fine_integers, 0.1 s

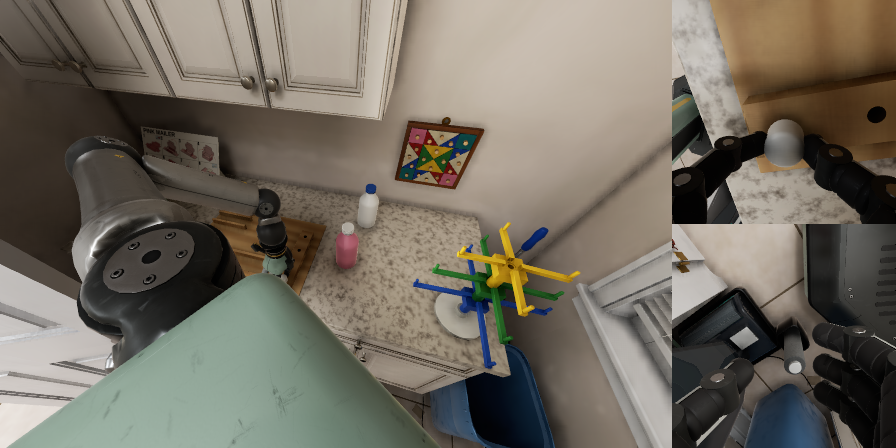R 60 -326 558, -1 0 -100, 0 100 0, 40, tips 0 -30 145, 23 28 146, 0 28 146, -23 28 146. L 245 446 979, -6 0 -100, 97 25 -6, 18, tips 0 19 144, 23 -89 140, 0 -17 146, -23 -88 141. Base. Head 45 48. Camera 108 57 1664, 47 47 -74, 70 -71 0
6033,-32585,55847,24,-31283,67,3975,0,-2988,14478,2303,2757,14640,0,2757,14640,-2303,2758,14640,24525,44585,97861,-18975,-24408,524,1826,0,1929,14380,2303,-8924,13977,0,-1668,14567,-2303,-8767,14077,0,0,0,7798,8382

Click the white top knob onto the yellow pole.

6009,-32586,55848,24,-31289,53,4009,0,-2981,14486,2303,2791,14647,0,2791,14647,-2303,2791,14647,24816,44198,99611,-18763,-24582,546,340,0,-1563,12326,2303,-8678,14044,0,3169,10850,-2303,-8656,14120,1,-13,-3,7783,8381
